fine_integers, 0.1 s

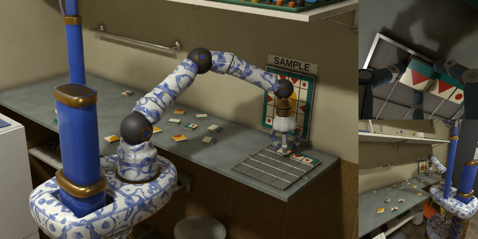R 593 -246 25, 11 -7 -99, 7 -99 7, 51, tips 0 -30 146, 31 17 146, -30 17 146. Base. Camera -815 -1154 838, 63 67 -39, 73 -68 1
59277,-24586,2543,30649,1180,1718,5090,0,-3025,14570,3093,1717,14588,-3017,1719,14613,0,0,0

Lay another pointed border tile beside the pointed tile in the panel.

59353,-24569,2372,30857,1195,903,3600,0,-2660,14444,2041,1420,14355,-2079,1452,14371,3,7,1
